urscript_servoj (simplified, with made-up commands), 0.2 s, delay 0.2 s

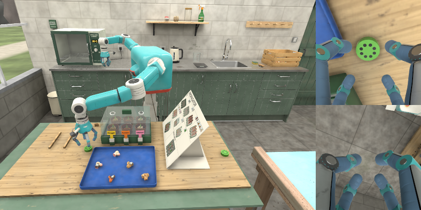R joints 62 100 -49 127 107 -90 -10, 328 -394 246, -1 0 -100, 58 81 -1, 30, tips 0 -22 123, 22 0 124, 0 22 123, -22 0 123. L joints 57 68 -62 59 -90 80 17, 513 543 71, -1 0 -100, 97 26 -1, 62, tips 0 38 123, 37 0 123, 0 -37 123, -38 0 123. Torso joints 537. Base. Camera 406 1416 692, -29 -85 -45, -95 31 2
right: servoj([1.0744, 1.7372, -0.8610, 2.2090, 1.8637, -1.5743, -0.1707])
right: rq_move(195)
right: set_thumb([0.000, -0.022, 0.123])
right: set_index([0.022, 0.000, 0.124])
right: set_middle([0.000, 0.022, 0.123])
right: set_ring([-0.022, 0.000, 0.123])
left: servoj([1.0019, 1.1821, -1.0905, 1.0315, -1.5755, 1.3917, 0.2968])
left: rq_move(130)
left: set_thumb([0.000, 0.038, 0.123])
left: set_index([0.037, 0.000, 0.123])
left: set_middle([0.000, -0.037, 0.123])
left: set_ring([-0.038, 0.000, 0.123])
set_torso([0.537])
set_base([0.000, 0.000, 0.0000])

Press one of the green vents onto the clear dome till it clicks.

right: set_index([0.022, 0.000, 0.123])
right: set_ring([-0.021, 0.000, 0.123])
left: servoj([0.9507, 1.1321, -1.1062, 0.9913, -1.5995, 1.3135, 0.2884])
left: rq_move(164)
left: set_thumb([0.000, 0.029, 0.123])
left: set_index([0.029, 0.000, 0.123])
left: set_middle([0.000, -0.028, 0.123])
left: set_ring([-0.029, 0.000, 0.123])
set_base([0.000, 0.000, -0.0002])
